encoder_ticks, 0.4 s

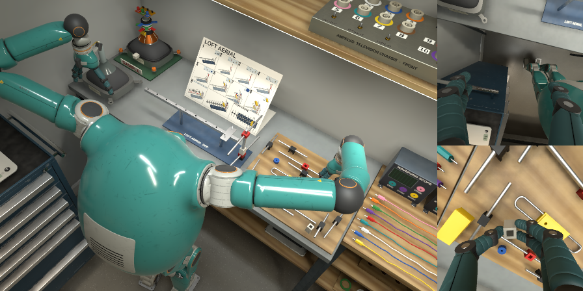R joints 70 96 -76 89 102 -69 -114, 425 -532 82, 0 0 -100, -52 85 0, 16, tips 0 -17 145, 12 16 147, -12 16 147. L joints 93 130 -51 135 -50 100 -55, 215 377 334, 0 0 -100, 0 -100 0, 126, tips 0 75 145, 12 -74 147, -12 -74 147. Torso joints 466. Base. Camera -432 -409 1186, 57 24 -78, 46 -89 6
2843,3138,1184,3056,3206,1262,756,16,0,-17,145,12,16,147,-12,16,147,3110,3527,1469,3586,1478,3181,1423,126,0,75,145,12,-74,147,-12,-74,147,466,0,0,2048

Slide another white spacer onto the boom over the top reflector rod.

2878,3148,1215,3164,3181,1217,792,1,0,-12,143,12,12,146,-12,13,146,3110,3527,1469,3586,1478,3181,1422,126,0,75,145,12,-74,147,-12,-74,147,466,0,0,2048
